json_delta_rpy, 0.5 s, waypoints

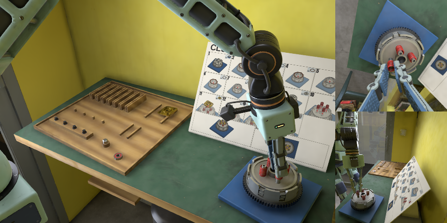R 521 -365 130, 19 -17 -97, 66 75 0, 15. Base. Camera 8 -545 610, 59 60 -54, 69 -72 -6

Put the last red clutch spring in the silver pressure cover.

{"arm": {"position": {"x": 0.6, "y": 0.5, "z": -12.6}, "rotation": {"roll": 0.0, "pitch": 0.1, "yaw": 0.0}, "grip": 0.07}, "base": {"forward": 0.1, "left": 0.0, "turn_left": 0.0}}
